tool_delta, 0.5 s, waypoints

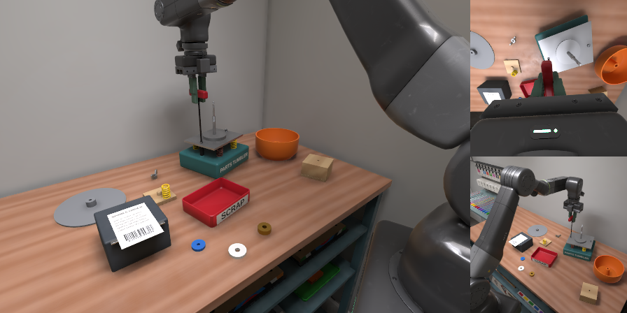R -109 157 755, 1 100 0, 74 0 67, 16. Base. Camera 402, 0 42 91, 100 0 0

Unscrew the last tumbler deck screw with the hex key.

R499500501500501377484 B500500500
